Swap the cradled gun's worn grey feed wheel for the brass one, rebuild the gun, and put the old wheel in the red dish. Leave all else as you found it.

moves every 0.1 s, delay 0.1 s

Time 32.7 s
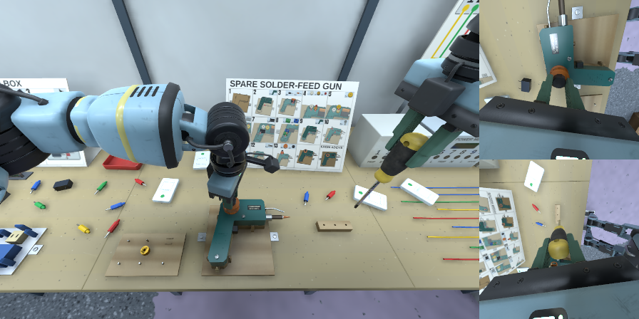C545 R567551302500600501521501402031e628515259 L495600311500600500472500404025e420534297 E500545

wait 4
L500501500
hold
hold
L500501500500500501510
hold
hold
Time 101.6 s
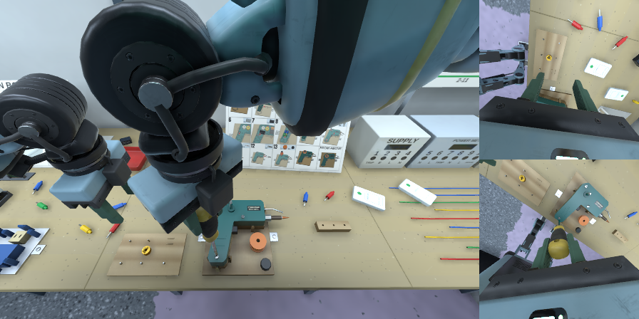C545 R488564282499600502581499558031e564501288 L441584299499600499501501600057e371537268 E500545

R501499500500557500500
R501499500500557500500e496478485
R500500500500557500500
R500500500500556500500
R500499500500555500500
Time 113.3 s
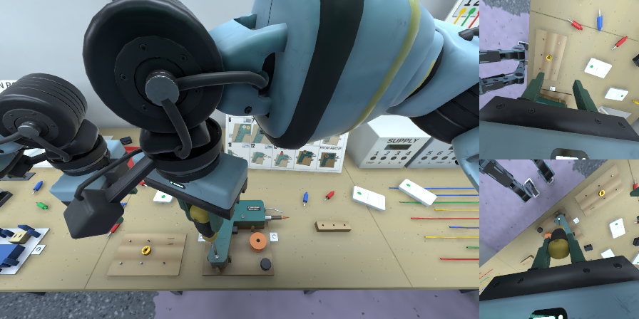C545 R488564282499600500419499559031e564518296 L441584299499600499501501600057e371537268 E500545

R500500501500556500500
R500499501500557500500
R500499500500557500500
R500500501500556500500
R501500500500556500500e501481491
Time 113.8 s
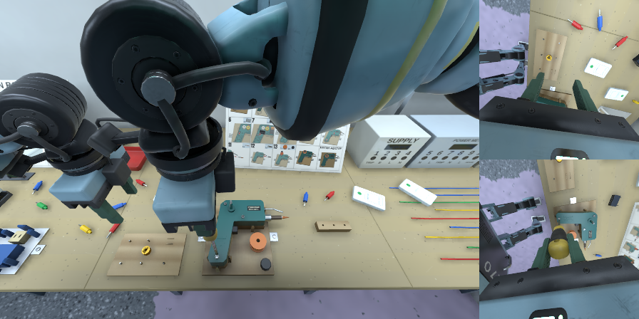C545 R488564282499600501514499599031e565509292 L441584299499600499501501600057e371537268 E500545

R501499500500556500500
R500499500500556500500
R500500501500557500500
R501500501501557500500e498477486
R501499500501556500500
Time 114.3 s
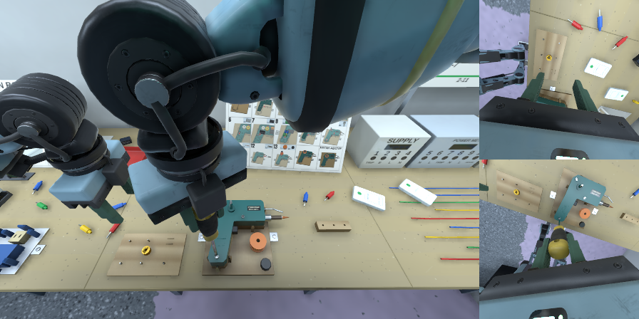C545 R488564282500600502594500534031e564498286 L441584299499600499501501600057e371537268 E500545

R500499499500556500500
R500500499500556500500
R500500500500553500500
R500499500500549500500e499497497
R500499500500538500500e503510508
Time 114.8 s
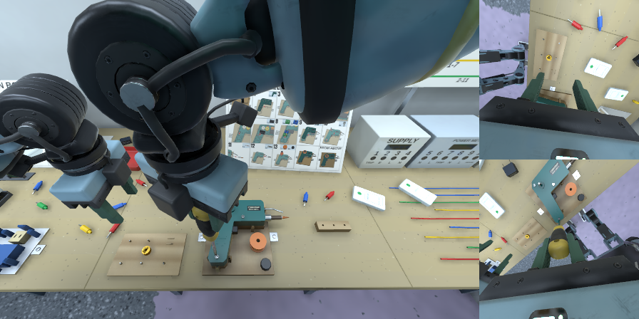C545 R488564282501600502578501438031e562490280 L441584299500600499501501600057e372537268 E500545

R501500500500524500500e503510508
R501500500500512500500
hold
R500500500500501500500
R500500500
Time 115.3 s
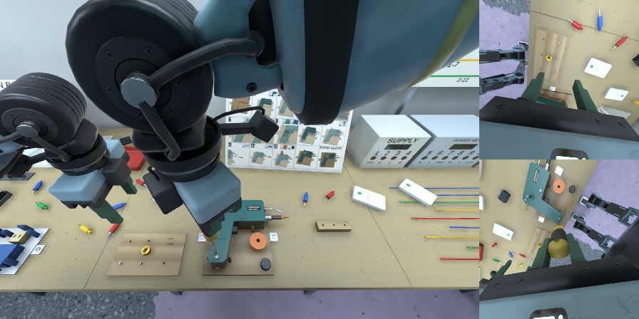C545 R489564282501600502561501421031e563492282 L441584299499600499501501600057e371537268 E500545

hold
hold
R499502500
R499504500
R500507500
R500509500500499500500
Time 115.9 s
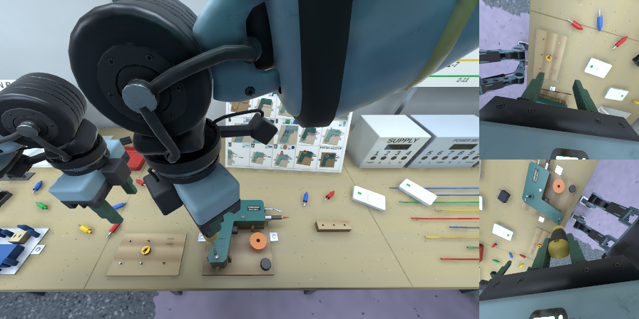C545 R488565282501600502561501421031e562493282 L441584299499600499501501600057e371537268 E500545

R500508500500493500500
R500505500500484500500
R500503500500470500500
R500502500499458500500
R500502500499450500500
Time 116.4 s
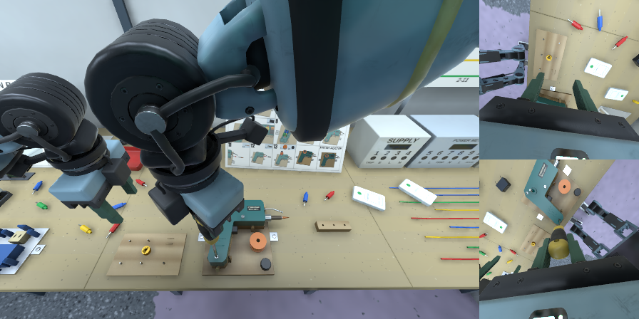C545 R488568282501600503584501446031e563498286 L441584299499600499501501600057e371537268 E500545

R500502500499445500500
R500502500499443500500
R500502500499443500500e503519510
R500502499499443500500
R500502499499443500500
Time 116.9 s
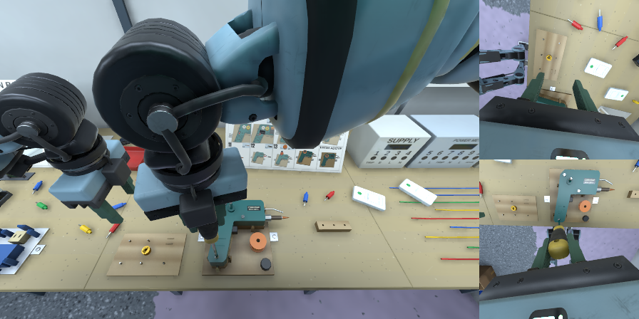C545 R488568282499600503589499545031e564508292 L441584299499600499501501600057e371537268 E500545

R500502499499443499500
R500502500499443499500e500517507
R501502500499443499500
R501502500499443499500
R501502499500443499500
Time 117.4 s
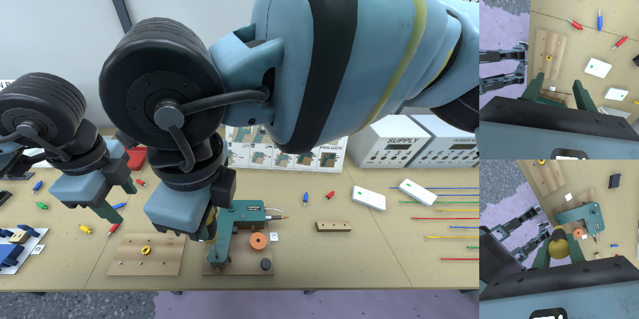C545 R488567282498600501502499600031e564518295 L441584299499600499501501600057e372537268 E500545

R501502499500443500500e499513504
R500502500500442499500
R500502500500442499500
R500502500500443500500
R501502500500444500500
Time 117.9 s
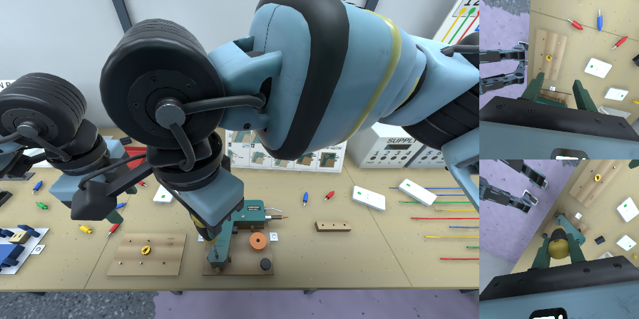C545 R488568282499600500413499548031e562525298 L441584299499600499501501600057e372537268 E500545

R500502500500444500500
R500502500500443500500e497511502
R500502500500443500500
R500502500500443500500
R500502501500443500500
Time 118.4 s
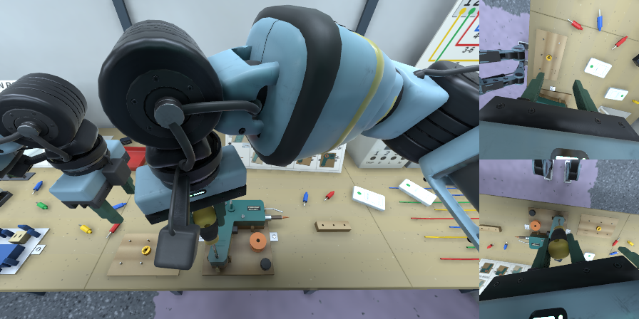C545 R488568282501600500415501447031e560532299 L441584299499600499501501600057e371537268 E500545

R500502501499446501500e499508501
R500501500499456501500e502499500
R499499500500469501500
R499495500500492501500
R499492500500514501500
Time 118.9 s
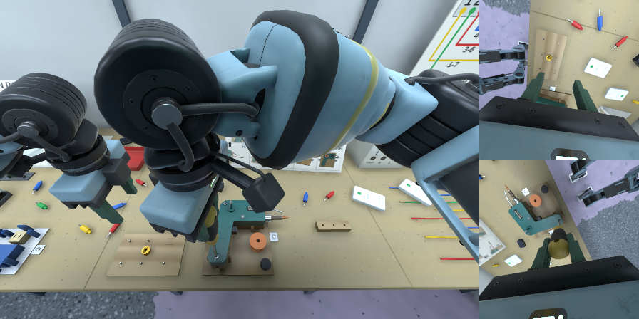C545 R488567282502600501477501403031e560532299 L441584299499600499501501600057e371537268 E500545

R500492500500533501500
R500493500500547500500
R500495500500553500500e503485498
R500498500500555500500e505484497 Le500499500
R500499500500556500500
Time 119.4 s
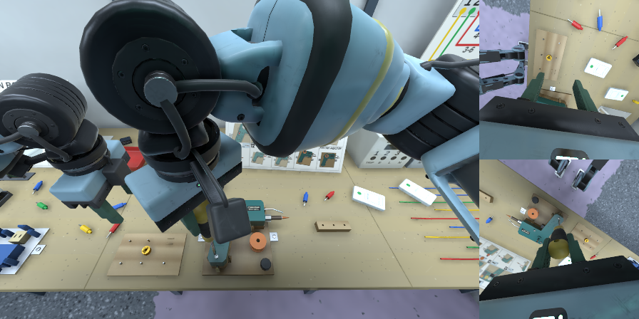C545 R488564282500600501416501446031e562526298 L441585299500600499501501600057e371537268 E500545

R500500500499556500500
R499499500500556500500
R500500501500556500500e504483495
R500500501500556500500
R500499500500557500500
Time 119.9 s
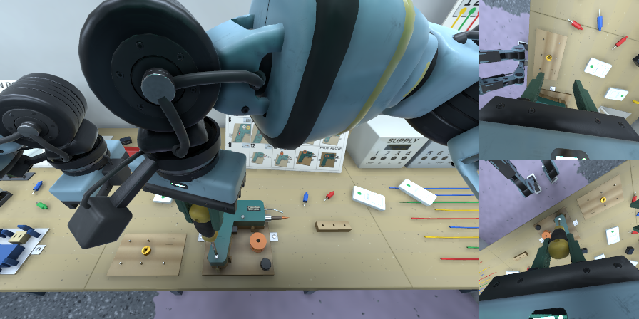C545 R488564282500600500412500548031e564517295 L441584299500600499501501600057e371537268 E500545

R500499500500557500500
R500500501501556500500
R500500501501556500500e503480492
R500499500500556501500
R501499500500556501500
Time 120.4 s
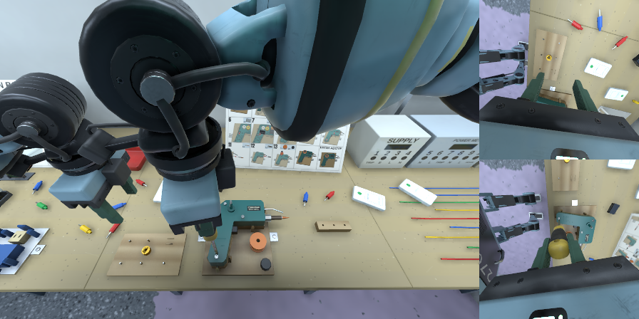C545 R488564282499600501501499600031e565508292 L441584299499600499501501600057e371537268 E500545

R501500501500556500500
R500500500500557500500e498480489
R500499500500556500500
R500499500500556500500
R500499500500556500500e496479486
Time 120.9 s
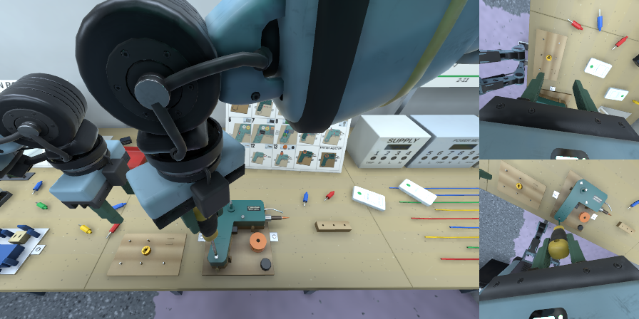C545 R488564282499600502588500547031e564498286 L441584299500600499501501600057e372537268 E500545

R501500500500554500500
R501500500500550500500
R500500499500538500500e498494496
R500499500500524500500e501506505
R500500500500512500500
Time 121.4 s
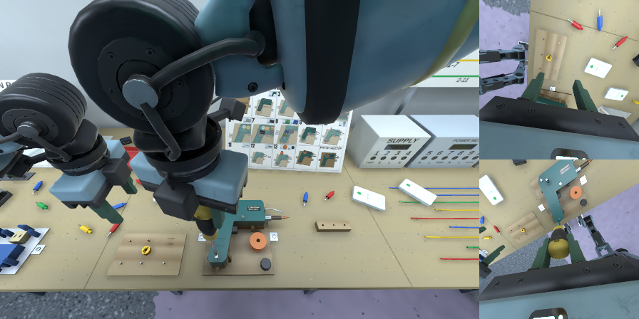C545 R488564282500600502593500462031e563493282 L441584299499600499501501600057e371537268 E500545

hold
hold
hold
hold
hold
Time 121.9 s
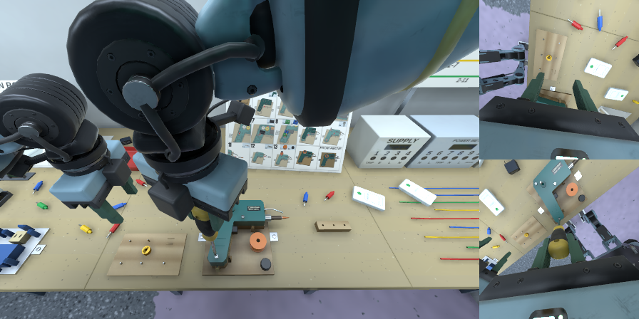C545 R488564282500600502590501456031e563493282 L441584299499600499501501600057e371537268 E500545

R500501500e501506504
R500504500e501510507
R501507500e501511508
R500508500500499500500e500510507
R500508500499493500500
R500506500500484500500
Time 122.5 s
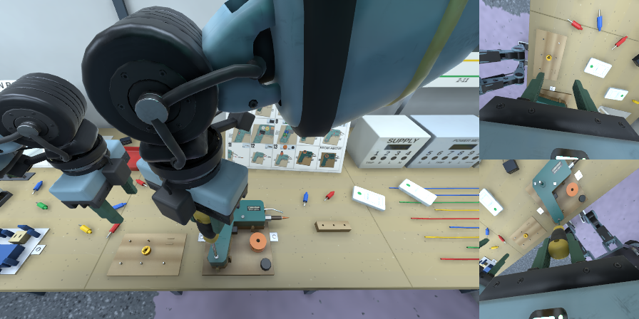C545 R488567282500600502591500458031e563499286 L441584299499600499501501600057e371537268 E500545

R500503499500471500500
R500502499499459500500
R500502500499450500500
R500502499499445500500
R500502499499444499500
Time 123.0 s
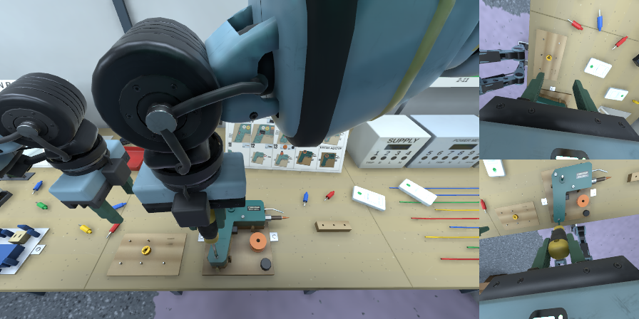C545 R488567282500600503596500528031e564507291 L441584299499600499501501600057e371537268 E500545

R500502499499444499500e500517508
R500502499499443499500
R501502499499444499500
R501502499499446499500e500513505
R501502500499447499500e500508503
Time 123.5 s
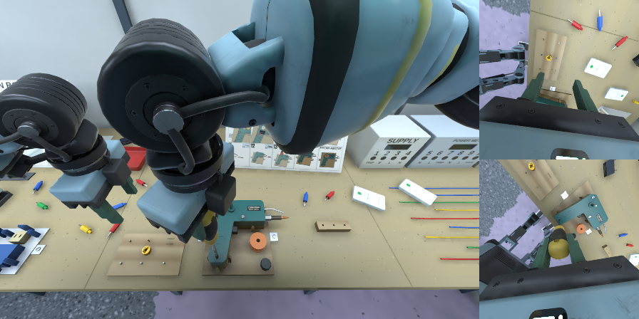C545 R488568282498600502523498597031e564515294 L441584299499600499501501600057e371537268 E500545

R501502500499446499500
R501502500500445499500
R501502499500444499500e497513504
R501502500500444499500
R500502500500443499500
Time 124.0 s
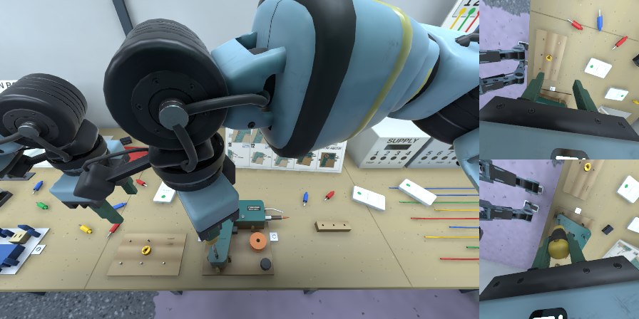C545 R488568282498600501428498569031e564522297 L441584299499600499501501600057e371537268 E500545

R500502500500443499500
R501502500500443500500
R501502500500444500500e497510502
R500502500500445500500
R500502500500446500500
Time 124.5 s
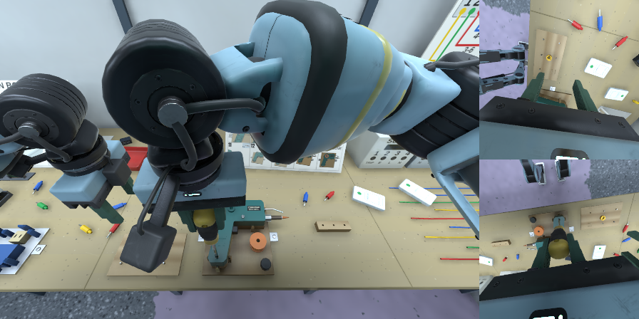C545 R488568282500600500404500470031e561529298 L441584299499600499501501600057e371537268 E500545

R500501500500456500500e495514502
R500499500500470500500
R500495500500491500500
R499492500500513501500
R499492500500533500500
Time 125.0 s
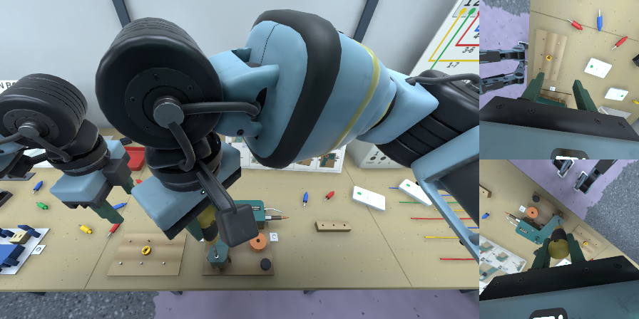C545 R488566282501600501431501428031e560531298 L441584299499600499501501600057e371537268 E500545

R500493500500546500500
R500495500500553500500
R500498500500555500500
R500499501500556500500
R500499500500556501500
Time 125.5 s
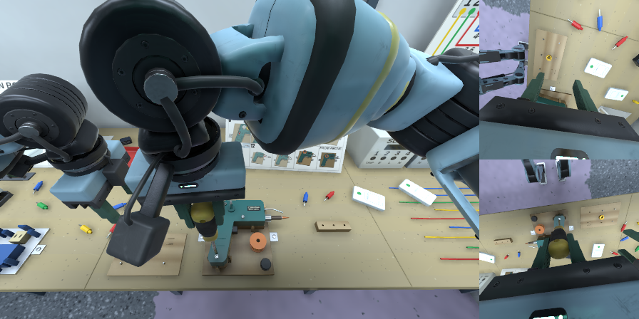C545 R488564282500600500401500512031e562525297 L441584299499600499501501600057e371537268 E500545

R500500500500555501500e505485496
R500500501500556500500
R500500501500556500500
R500500500500556500500
R500499500500556500500e502483494
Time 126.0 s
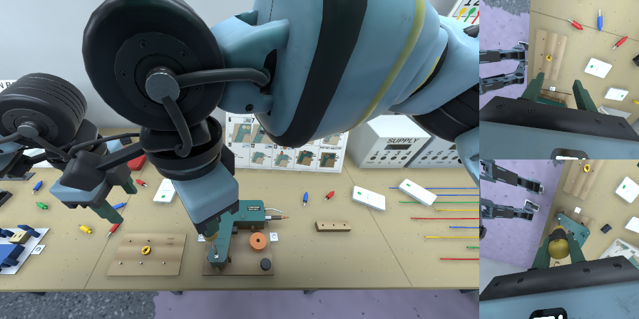C545 R488564282499600501463499593031e564517295 L441584299500600499501501600057e371537268 E500545

R500499501500555500500
R500499501500555500500
R500500500500556500500e501481492
R501500500500556500500
R501500500500556500500
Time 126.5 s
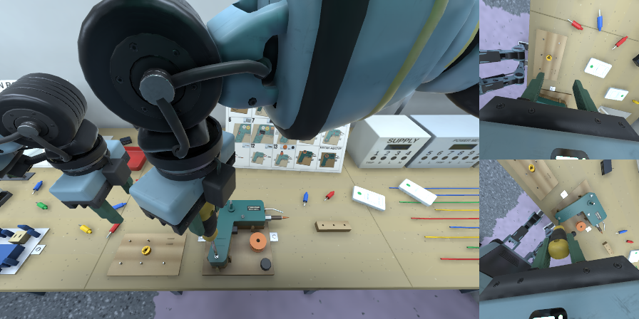C545 R488564282499600502563499578031e565507291 L441584299499600499501501600057e371537268 E500545

R500500500500556500500
R500499500501556500500e498479488
R500499500500556500500
R500499500500556500500
R501500500500554500500e496479485
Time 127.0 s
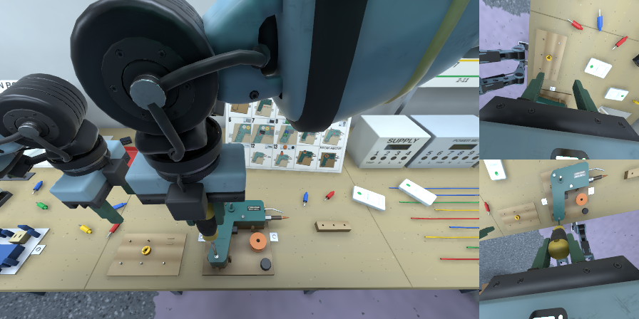C545 R488564282500600502598500481031e564497285 L441584299499600499501501600057e371537268 E500545

R501500500500551500500
R500499500500539500500e497491493
R500499500500526500500e500501501
R500500500500513500500
R500500500500504500500
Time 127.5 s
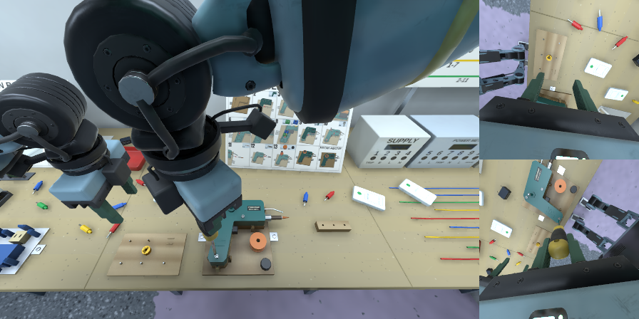C545 R488564282501600502561501420031e563492282 L441584299499600499501501600057e371537268 E500545

hold
R500500500500500500500
R500500500
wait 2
R500501500
R500504500
R500507500
